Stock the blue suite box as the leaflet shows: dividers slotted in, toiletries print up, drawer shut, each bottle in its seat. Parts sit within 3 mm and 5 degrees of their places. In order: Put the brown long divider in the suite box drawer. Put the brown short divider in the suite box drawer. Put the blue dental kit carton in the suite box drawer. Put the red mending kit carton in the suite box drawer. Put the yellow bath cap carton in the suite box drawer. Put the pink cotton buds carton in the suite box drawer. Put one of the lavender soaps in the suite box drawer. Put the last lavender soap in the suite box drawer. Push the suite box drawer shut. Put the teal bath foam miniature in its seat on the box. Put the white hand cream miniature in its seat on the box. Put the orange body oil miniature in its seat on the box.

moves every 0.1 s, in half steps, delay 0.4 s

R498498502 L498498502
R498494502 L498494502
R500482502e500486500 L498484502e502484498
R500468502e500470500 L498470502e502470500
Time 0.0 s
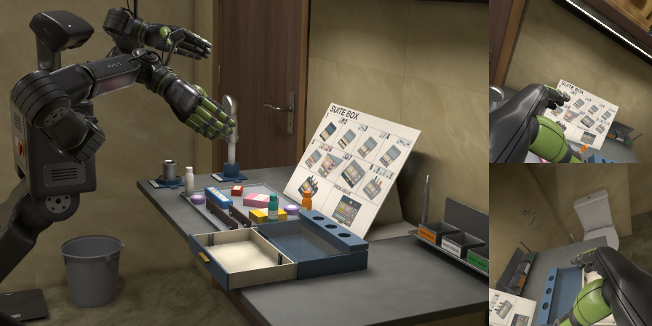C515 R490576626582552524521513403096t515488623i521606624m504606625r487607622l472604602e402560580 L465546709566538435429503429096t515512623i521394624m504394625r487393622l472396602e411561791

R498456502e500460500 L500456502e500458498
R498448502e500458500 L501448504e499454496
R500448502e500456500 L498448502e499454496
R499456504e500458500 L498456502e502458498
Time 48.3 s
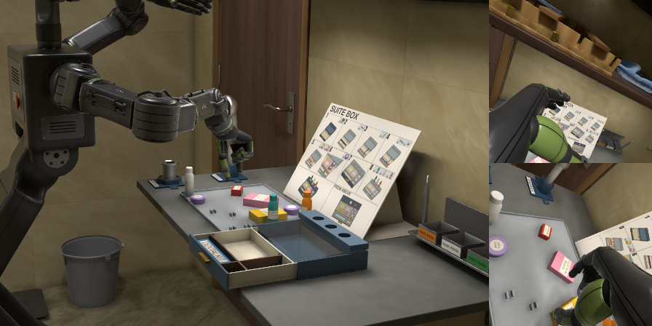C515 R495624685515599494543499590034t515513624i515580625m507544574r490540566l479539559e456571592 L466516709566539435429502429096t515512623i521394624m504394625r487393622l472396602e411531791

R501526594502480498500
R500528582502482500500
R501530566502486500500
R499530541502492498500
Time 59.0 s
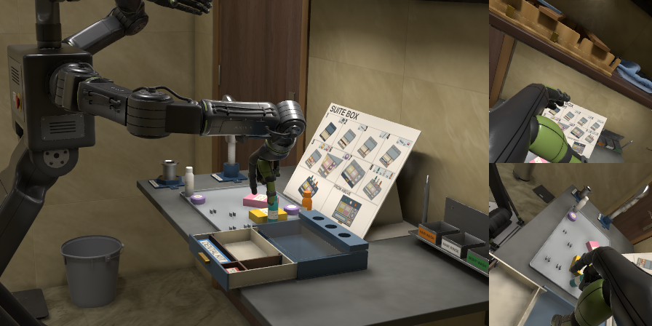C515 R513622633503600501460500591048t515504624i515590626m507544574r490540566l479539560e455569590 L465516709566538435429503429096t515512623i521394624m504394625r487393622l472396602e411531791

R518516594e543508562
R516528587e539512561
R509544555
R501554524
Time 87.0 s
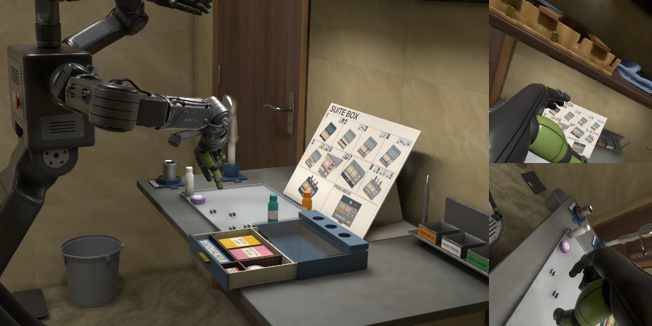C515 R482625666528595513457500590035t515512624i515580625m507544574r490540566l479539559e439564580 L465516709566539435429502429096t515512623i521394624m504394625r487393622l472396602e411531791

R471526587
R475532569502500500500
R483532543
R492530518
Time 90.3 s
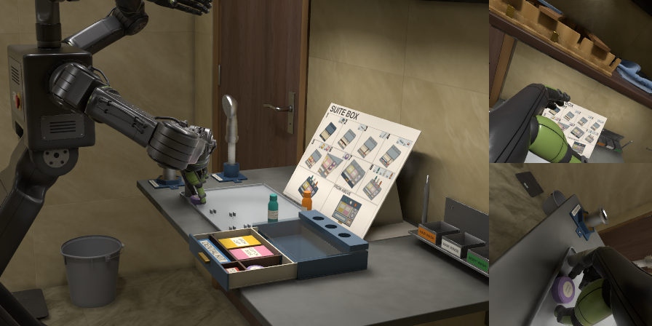C515 R471648704527595516455498589028t515517624i515576625m507544574r490540566l479539559e463588604 L465516709566539435429502429096t515512623i521394624m504394625r487393622l472396602e411531791

R498484498t500509498i501491498m500500497r500500497l500500498
R500472492t501512498i502489498
R508468472i501490498m500500497r500500497l501500497
R515468449t501512498i501489498m500500497r500500497
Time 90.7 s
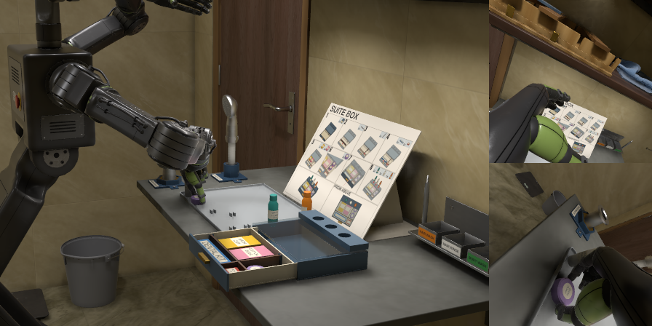C515 R470648704527595516455498589025t515518625i515573626m507544574r490540566l479539559e463588604 L465516709566539435429502429096t515512623i521394624m504394625r487393622l472396602e411531791

R524470427498502498500m500500497r500500497l501500498
R531472413t501511498m500500497r500500497l500500498
R534476408498502500500
R538478407m500500497r500500497l500500498
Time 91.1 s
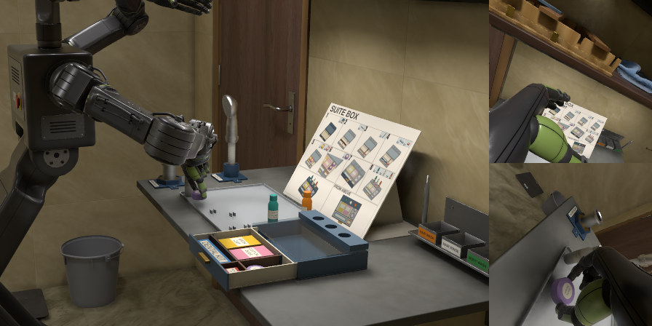C515 R472642700527595516455498589023t515520624i515572625m507544571r490540563l479539557e461585600 L466516709566538435429502429096t515512623i521394624m504394625r487393622l472396602e411531791

R538482407498502500500
R540482407m500500497r500501498l500501498
R540484407498502498500
R540486405
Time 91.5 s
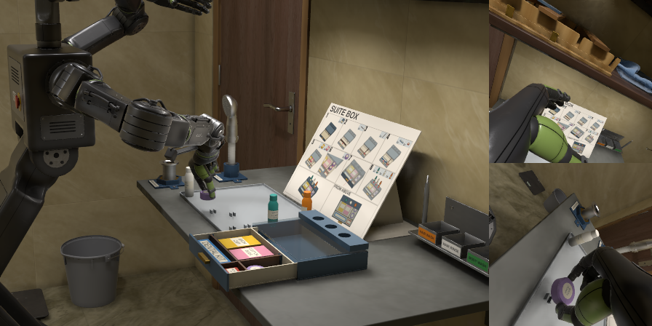C515 R479637680528595515456499590023t515520624i515572625m507544567r490540560l479540554e451574588 L465516709566538435429503430096t515512623i521394624m504394625r487393622l472396602e411531791

R540488405m500501498r499501499l500501499
R540490405
R540492405498502498500
R540492405r500501499l500501499
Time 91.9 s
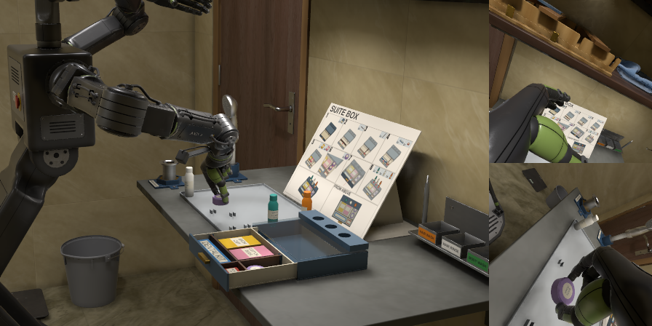C515 R489633659528595513457500590023t515520624i515572625m507544564r491541558l479540552e441566581 L465516709566538435429502430096t515512623i521394624m504394625r487393622l472396602e411531791

R538492405498502498500
R538494405
R540496405496502501500
R540496407496502501500
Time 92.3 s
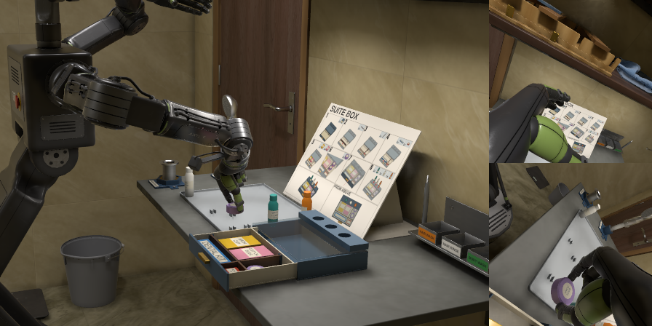C515 R498632637529595513458501591023t515520624i515572625m507545562r490541557l478541552e435561578 L466516709566539435429502429096t515512623i521394624m504394625r487393622l472396602e411531791

R538498405
R536500406498502498500
R536504406
R532506408496502499500
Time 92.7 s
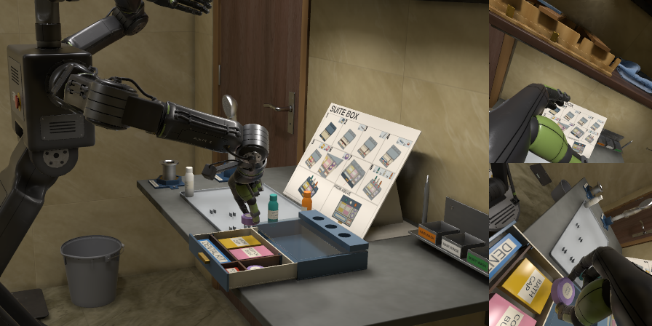C515 R507631616529595511459501591023t515520624i515572625m507545562r490542556l478542551e436562578 L465516709566539435429502429096t515512623i521394624m504394625r487393622l472396602e411531791

R526508424
R518512443
R508516465
R502518483
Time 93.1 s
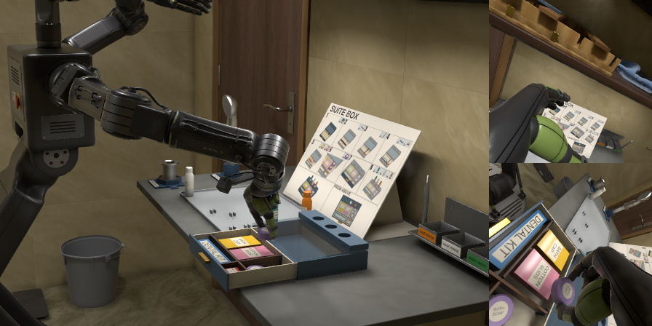C515 R515631594530595511460502592023t515520624i515572625m507545562r490542556l478542551e443567582 L465516709566539435429502429096t515512623i521394624m504394625r487393622l472396602e411531791

R499510494
hold
hold
hold
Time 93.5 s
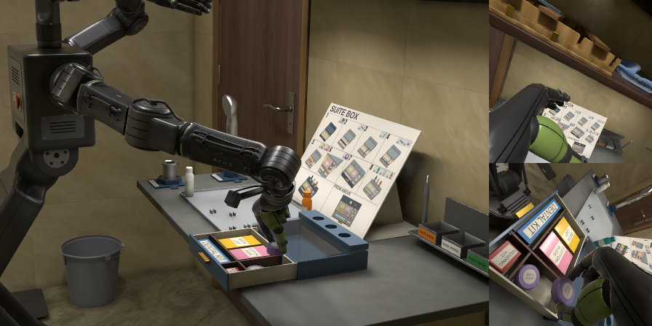C515 R519635583530595510461503592023t515520624i515572625m507545562r490542556l478542551e453574589 L466516709566539435429502429096t515512623i521394624m504394625r487393622l472396602e411531791

hold
hold
hold
R495496505
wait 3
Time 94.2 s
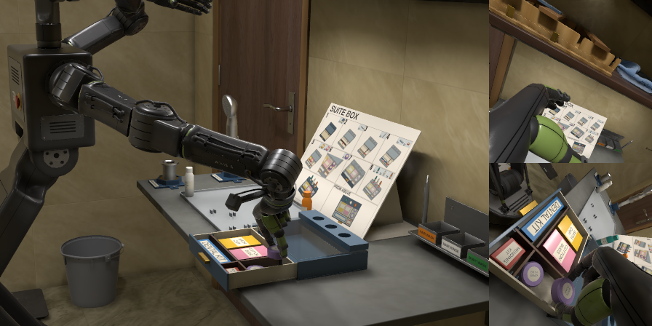C515 R519636582530595509461503592023t515520624i515572625m507545562r490542556l478542551e454576591 L465516709566538435429503429096t515512623i521394624m504394625r487393622l472396602e411531791

R495506503500502502500t501509499i501491499r500501499
R493514506t501507499i501492499m500500501r500501500
R495514505500500502500t501506499i501494499l500499501
R495510503t500505500m500500502r500500501l501499501
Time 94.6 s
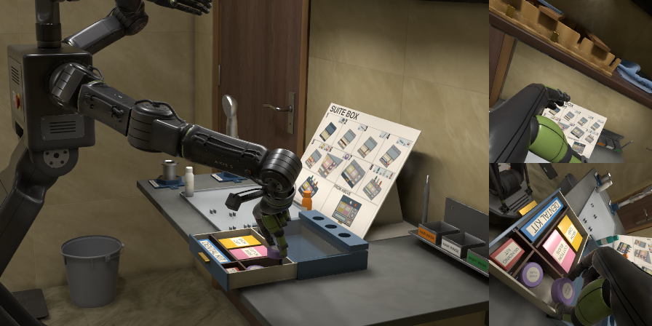C515 R519636583530595509461504592023t515520624i515572625m507545562r490542556l478542551e454575590 L465516709566539435429502429096t515512623i521394624m504394625r487393622l472396602e411531791

Rt500504500i501495499m500500502r500499502l501499502
Rm500499503r500499502
Ri500496499r500499502l500499502
Ri500497499m500499502r500500502
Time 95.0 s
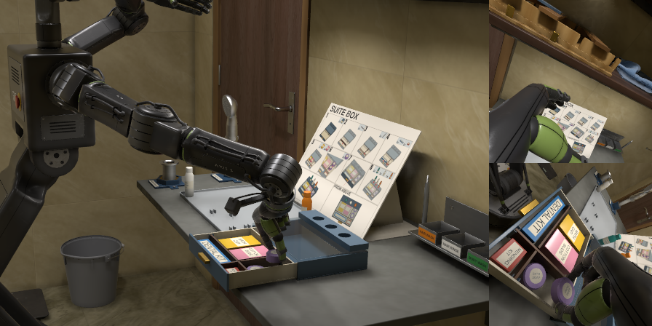C515 R519639583528595509461503592024t516520624i515572626m507545563r490543556l478542551e455577592 L465516709566539435429502429096t515512623i521394624m504394625r487393622l472396602e411531791

Rt500503500i500498500m500500501r500500501
Rt500501500i500499500m500501500r500500499
Rt500499500i501500500m500500499l500501499
Rt500496500i500502500m500500499
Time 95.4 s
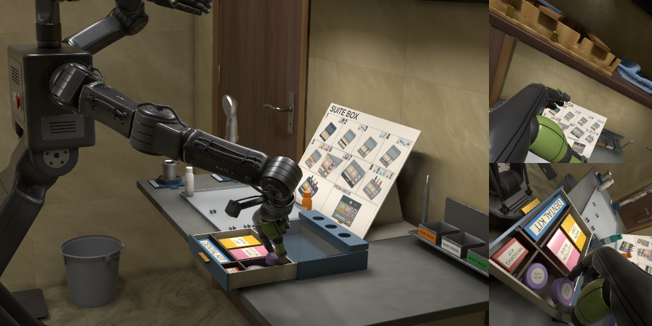C515 R519640583528596509461503592024t516519625i515571625m507544566r490542558l479541553e455577592 L465516709566539435429502429096t515512623i521394624m504394625r487393622l472396602e411531791

Rt500495500i500504500
hold
Rt500499500i500503500m500500503r500500502l501499502
Rm500500506r500499504l501499504
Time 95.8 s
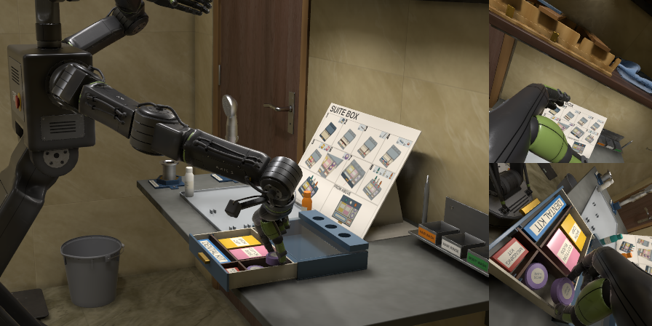C515 R519640583528596509461503592025t515519625i515573625m507544566r490542559l478540554e455577592 L466516709566539435429502429096t515512623i521394624m504394625r487393622l472396602e411531791

R497494503t500501500i500501500l500500503
R497482503m500500505r500500504l500500503
R494468501
R484458502497502497500r500500502
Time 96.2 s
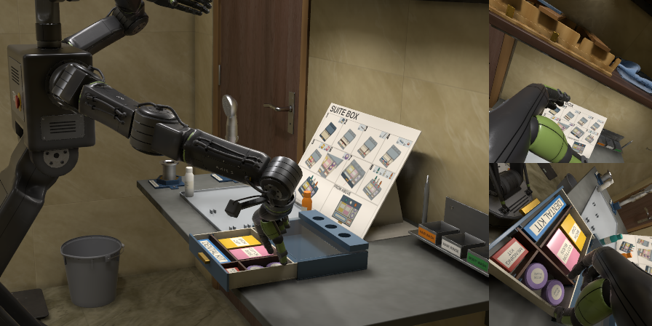C515 R519640583528596509461503592031t515514625i515576625m507544566r490542559l478541553e455577592 L465516709566539435429502429096t515512623i521394624m504394625r487393622l472396602e411531791

R472456502496504493500r500500502l500500501
R454458504495506489500t500501500
R442464507495508487500r500499502
R428474510494508483500l500499501
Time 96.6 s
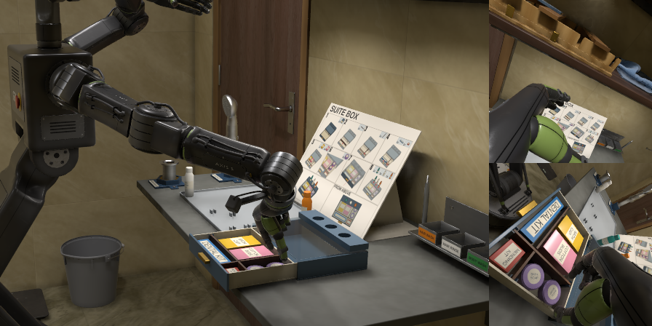C515 R519637583528596509461503592031t515515625i515577625m507544573r490541564l478540557e454576591 L466516709566539435429502429096t515512623i521394624m504394625r487393622l472396602e411531791

R419484513493510479500m500500501e393418471
R407496513491512478500l501499501e378442477
R397510517486512475500e365464484
R394526522485512473500e372474495
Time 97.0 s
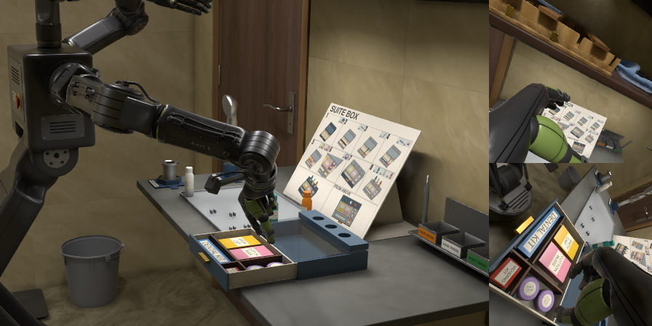C515 R511628584536593503466510593030t515516625i515577625m507544574r490541566l478540558e437561579 L465516709566538435429503430096t515512623i521394624m504394625r487393622l472396602e411531791

R401538525485512473500
R424544526487508478500
R446548525488506484500
R471544515491504490500
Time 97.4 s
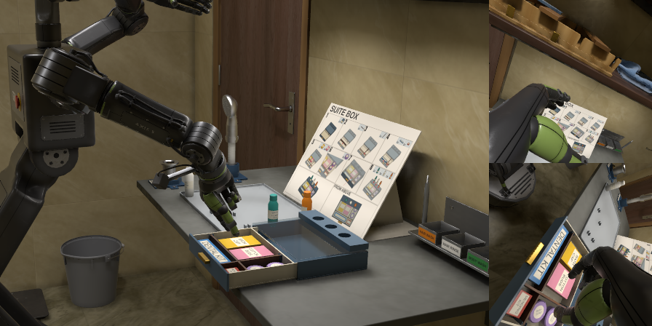C515 R492627586551586492477523594030t515516625i515577625m507544574r490540566l479539559e410547574 L466516709566538435429502429096t515512623i521394624m504394625r487393622l472396602e411531791

R489532507
R499518504
hold
hold
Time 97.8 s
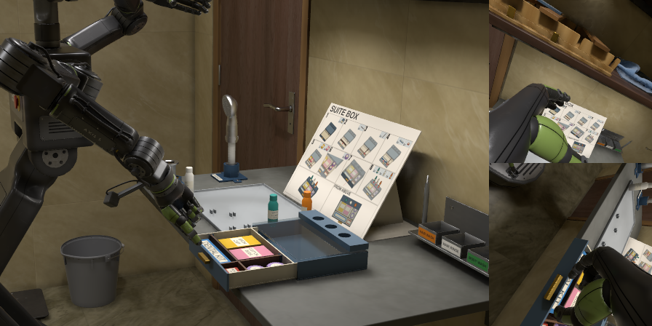C515 R475637591564574479489536592030t515516625i515577625m507544574r490540566l479539559e393544575 L465516709566538435429503430096t515512623i521394624m504394625r487393622l472396602e411531791

hold
hold
hold
R502498500
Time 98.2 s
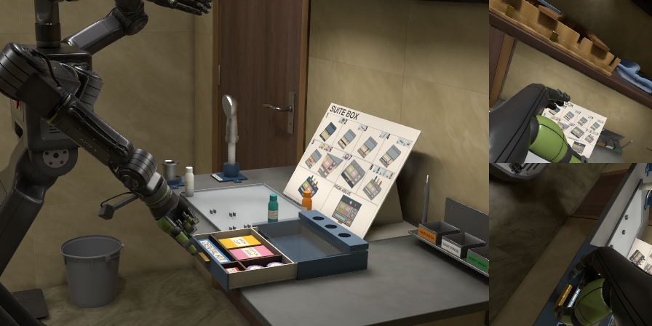C515 R474642591565572477490538592030t516516625i515577625m507544574r490540566l479539559e393546574 L465516709566539435429503429096t515512623i521394624m504394625r487393622l472396602e411531791

hold
R500498502
hold
hold
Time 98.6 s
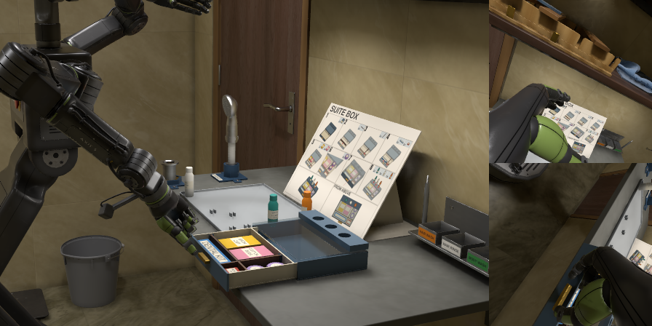C515 R474642591565573477490538592030t516516625i515577625m507544574r490540566l479539559e393546574 L465516709566538435429503429096t515512623i521394624m504394625r487393622l472396602e411531791

R503498503
R507498505
R507498505
R507498505
R510498506
R512498506
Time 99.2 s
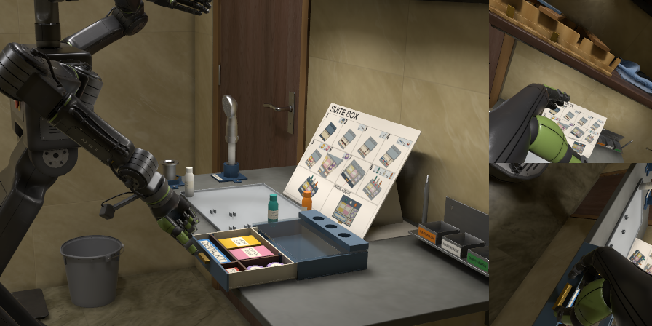C515 R475642591565573477490538592030t516516625i515577625m507544574r490540566l479539559e394546574 L465516709566538435429503429096t515512623i521394624m504394625r487393622l472396602e411531791

R516498509
R525498513
R533498517i499501500
R539498520
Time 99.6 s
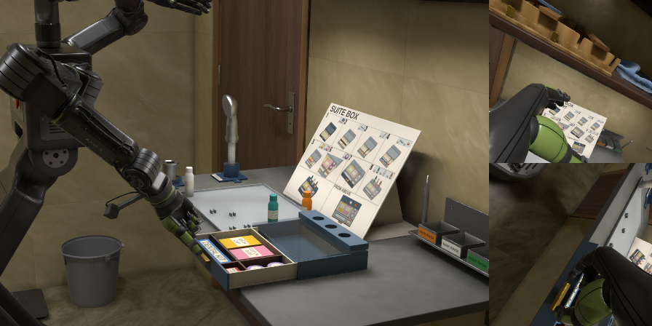C515 R477642592565573478490538592030t516516625i515577625m507544574r490540566l479539559e396546574 L465516709566538435429503429096t515512623i521394624m504394625r487393622l472396602e411531791

R546498520i499502500
R550496523e556502503
R553496525e557502505
R553498525e555508506
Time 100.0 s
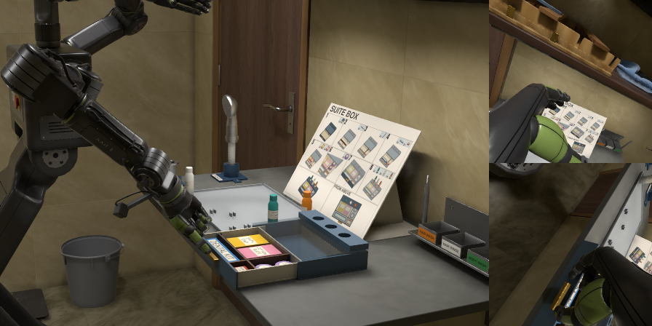C515 R482642594565573477490538592030t516516625i515577625m507544574r490540566l479539559e401546573 L465516709566538435429503429096t515512623i521394624m504394625r487393622l472396602e411531791

R553498525
R550498523
R546498522
R539496520
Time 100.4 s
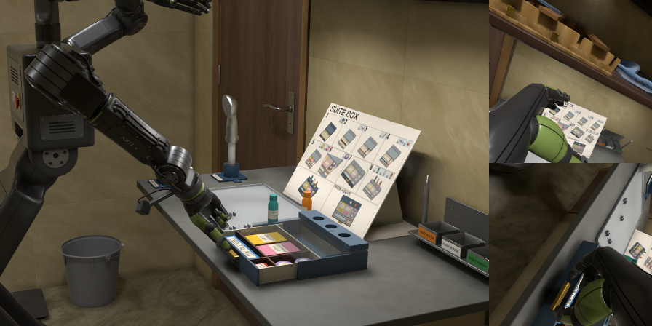C515 R493642599565573478490538592030t516516625i515578625m507544574r490540566l479539559e413547574 L465516709566539435429503429096t515512623i521394624m504394625r487393622l472396602e411531791

R530496516i500502500
R524496513
R514498509
R510498506
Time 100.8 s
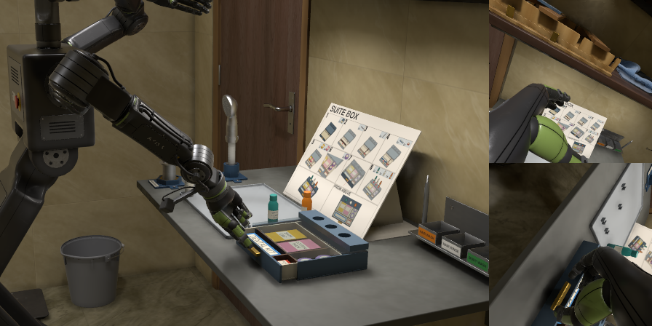C515 R505642604565573478490538592030t516516625i515578625m507544574r490540566l479539559e423549575 L465516709566539435429503429096t515512623i521394624m504394625r487393622l472396602e411531791

R507496505
R507496505
R505498505
R505498505i499500501
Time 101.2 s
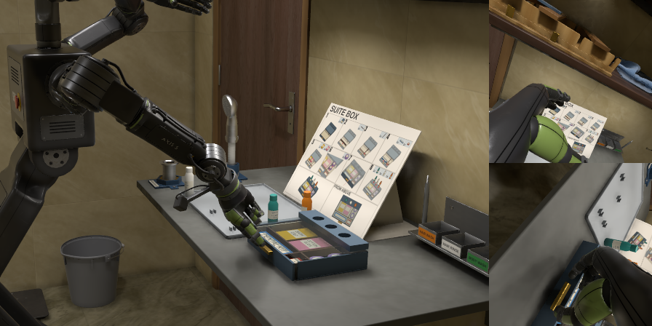C515 R510642606565573478490538592030t516516625i515578625m507544574r490540566l479539559e427552576 L465516709566539435429502429096t515512623i521394624m504394625r487393622l472396602e411531791

R500496500
R493496495
R484490493i499502500
R476482493i500500499
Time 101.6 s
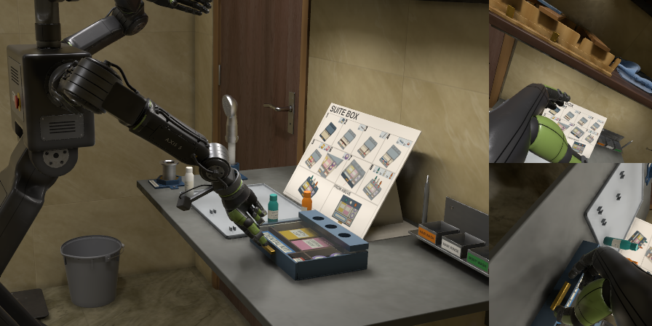C515 R512642607565573478489538592030t516516625i516578625m507544574r490540566l479539559e428553576 L465516709566538435429503429096t515512623i521394624m504394625r487393622l472396602e411531791

R478474495
R487474497
R494482499
hold
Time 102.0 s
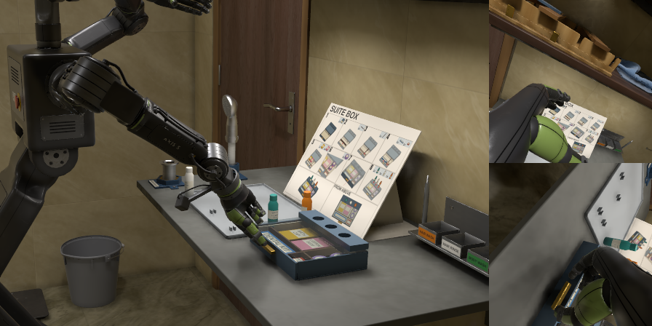C515 R511641606565573478490538592030t516516625i514579626m507544574r490540566l479539559e427552576 L466516709566539435429502429096t515512623i521394624m504394625r487393622l472396602e411531791

hold
hold
hold
hold
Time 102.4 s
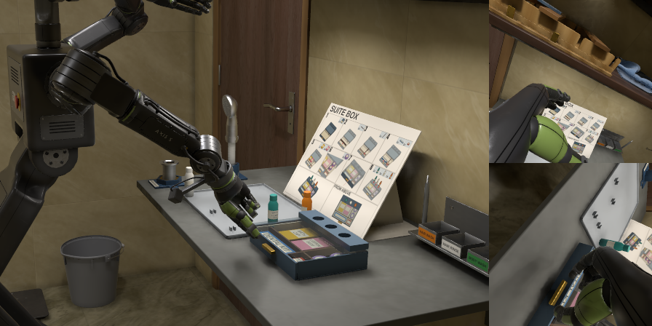C515 R508637605565572478490538592030t516516625i515578625m507544574r490540566l479539559e423548576 L465516709566538435429503429096t515512623i521394624m504394625r487393622l472396602e411531791

R496496501
R496496501
hold
hold
R498486500t499506499i500495500
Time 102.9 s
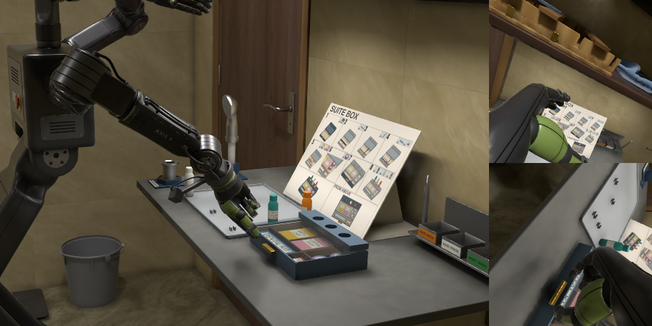C515 R508637605565573477490538592030t516516625i515578625m507544574r490540566l479539559e423548576 L465516709566539435429502429096t515512623i521394624m504394625r487393622l472396602e411531791

R497474503
R496462511502502502500t500505500
R499454521505504503500t501500500
R501452539507510505500t501502500i501497500m500500498r500501498l500500499e504472509
R504454561510514506500t500502500i500497500m499500500r500500499l500500501
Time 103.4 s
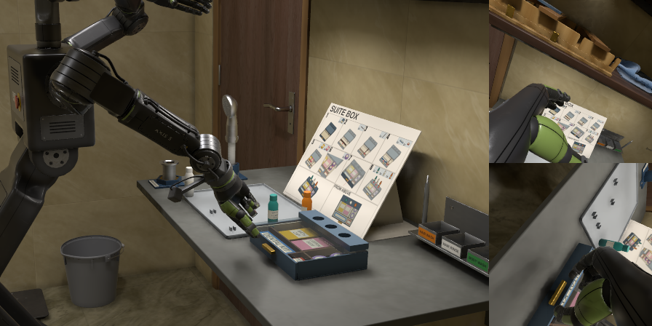C515 R508636605565573477490538592029t515517625i515577625m507544574r490540566l479539559e423548576 L465516709566539435429502429096t515512623i521394624m504394625r487393622l472396602e411531791

R507458574514516509500t500503500m500500499l500500499
R512462577516518509500t500499500i500501500m500500501r500500501l500500501
R516470576516520509500t500503500i501497500m500500499r500500499l500500499
R518474578518520508500t499499500i500501500m500500501r500500501l500500501
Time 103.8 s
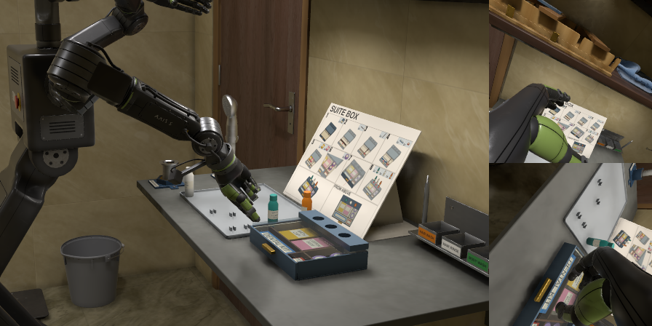C515 R508627610563575478493534594022t516521624i515573625m507544574r490540566l479539559e421543577 L465516709566538435429503429096t515512623i521394624m504394625r487393622l472396602e411531791

R521478581520520508500t500503500i500497500m500500499r500500499l500500499
R525480582520520508500t499499500i499500500m500500501r500500501l500500501e548522514
R528486584522522505500e550538511
R526494584523522503500t500499500e544566504
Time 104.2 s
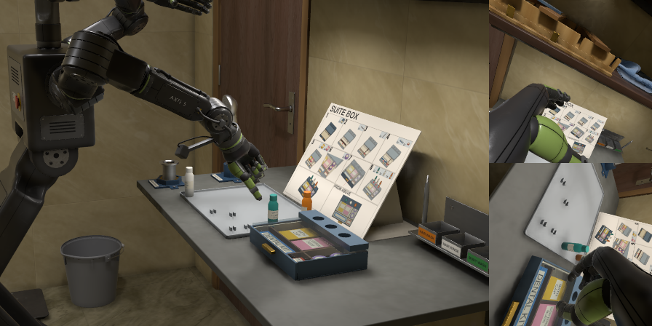C515 R510620626554581478504524597020t515523624i515572625m506544574r490540566l479539559e428540580 L465516709566538435429502429096t515512623i521394624m504394625r487393622l472396602e411531791

R520502567519518502500e535576502
R515508546514514499500e526550506
R512512534512510497500e521512510
R505520523508506498500
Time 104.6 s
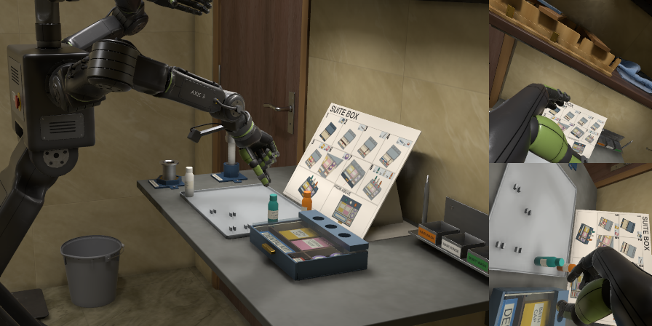C515 R516616644546587483518510598018t515524624i515570625m506543574r490540566l479539560e438545582 L465516709566539435429503429096t515512623i521394624m504394625r487393622l472396602e411531791

R501522512
R497514505
hold
hold
